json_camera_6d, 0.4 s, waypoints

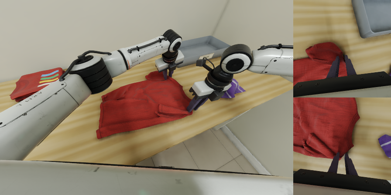R 219 50 476, -8 60 80, 95 -19 23, 22. L 130 -131 617, 15 31 94, 92 -38 -2, 22. Base. Head 3 53. Camera 435, 0 -61 -80
{"right": {"position": [0.219, 0.050, 0.476], "rotation": [-0.292, -0.780, 0.553, 0.953, -0.191, 0.234], "gripper": 0.022}, "left": {"position": [0.130, -0.131, 0.617], "rotation": [-0.350, -0.870, 0.347, 0.925, -0.380, -0.022], "gripper": 0.022}, "base": [0.000, 0.000, 0.000], "head": [0.052, 0.921]}

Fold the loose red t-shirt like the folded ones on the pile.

{"right": {"position": [0.235, 0.047, 0.481], "rotation": [-0.292, -0.780, 0.553, 0.953, -0.191, 0.235], "gripper": 0.022}, "left": {"position": [0.144, -0.133, 0.620], "rotation": [-0.350, -0.870, 0.347, 0.925, -0.380, -0.023], "gripper": 0.022}, "base": [0.000, 0.000, 0.000], "head": [0.053, 0.919]}
